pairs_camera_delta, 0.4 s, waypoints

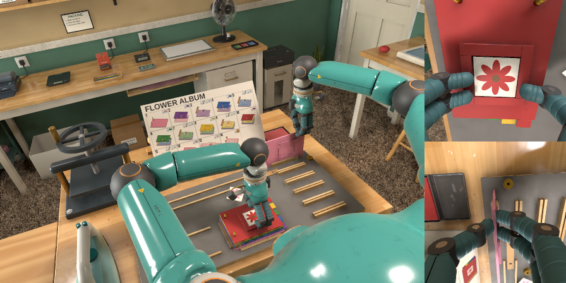R 305 -36 1058, 10 80 59, 34 53 -78, 0, tips 0 -8 145, 12 7 146, -12 7 146. L 128 216 886, 10 81 58, -32 -52 79, 50, tips 0 35 131, 12 -31 131, -12 -33 132. Base. Camera 1638, -10 -80 -59

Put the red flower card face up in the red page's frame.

R: position x=-1 y=-6 z=-4 rotation rx=+0.0 ry=-0.7 rz=+0.0 thumb thumb_x=+0 thumb_y=+21 thumb_z=-13 index index_x=+0 index_y=-17 index_z=-9 middle middle_x=+0 middle_y=-17 middle_z=-9 | L: position x=+0 y=+0 z=+0 rotation rx=+0.0 ry=-0.1 rz=-0.1 grip=+1 thumb thumb_x=+0 thumb_y=+0 thumb_z=+0 index index_x=+0 index_y=-2 index_z=+1 middle middle_x=+0 middle_y=-1 middle_z=+0 | base forward=+0 left=+0 turn_left=+0.0
